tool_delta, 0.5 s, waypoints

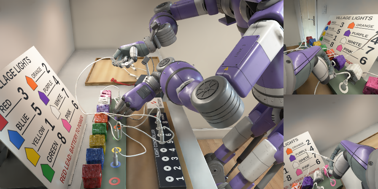R -91 302 933, -44 58 -69, -84 0 54, 0, tips 18 36 105, 19 55 107, 7 45 62, -11 43 55. L -88 405 776, -64 75 18, 39 11 91, 0, tips 21 -35 106, 19 -56 109, 7 -45 62, -10 -43 56. Base. Camera 465, -1 40 92, 100 1 0

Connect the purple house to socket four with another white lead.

R500500500t502517491i505481484m500500500r500500500 L492501508500499500500t499479486i505521484m500500501r500500500 B500500500
